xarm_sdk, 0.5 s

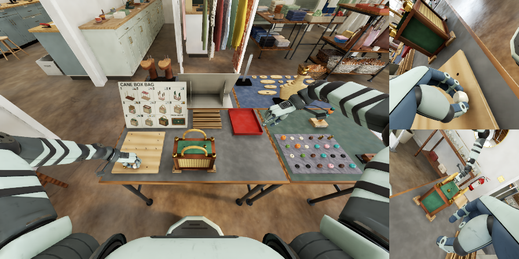R 515 -328 252, -2 17 -98, -12 98 17, 18, tips 13 18 104, 13 61 106, 5 36 62, -8 34 56. L 424 323 19, -1 1 -100, -26 97 1, 15, tips 13 -27 104, 21 -54 105, 5 -54 105, -9 -34 52. Base. Head 0 50. Camera 132 0 682, 64 0 -77, 0 -100 0
right.set_servo_cartesian([514.5, -328.1, 251.8, 170.0, -0.1, -172.8])
right.set_gripper_position(185)
right.move_thumb(12.5, 18.1, 104.4)
right.move_index(13.0, 60.5, 105.7)
right.move_middle(5.2, 36.1, 62.1)
right.move_ring(-8.4, 34.0, 55.8)
left.set_servo_cartesian([424.5, 322.7, 19.2, 179.6, -0.2, -165.0])
left.set_gripper_position(158)
left.move_thumb(12.9, -26.6, 103.8)
left.move_index(20.6, -53.8, 104.9)
left.move_middle(5.4, -54.4, 104.9)
left.move_ring(-8.5, -33.8, 52.2)
base.move(0.0, 0.0, 0.0)
head.move(-0.1, 50.4)

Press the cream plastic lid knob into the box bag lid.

right.set_gripper_position(187)
right.move_thumb(12.6, 18.2, 104.6)
right.move_index(12.9, 60.7, 105.7)
right.move_middle(5.2, 36.2, 62.2)
right.move_ring(-7.6, 34.0, 55.4)
left.set_servo_cartesian([424.5, 322.8, 21.5, 179.6, -0.2, -165.0])
left.set_gripper_position(4)
left.move_thumb(14.5, -43.5, 97.8)
left.move_index(18.5, -44.8, 101.9)
left.move_middle(5.1, -45.3, 101.7)
left.move_ring(-8.5, -34.4, 49.3)
head.move(0.1, 50.4)
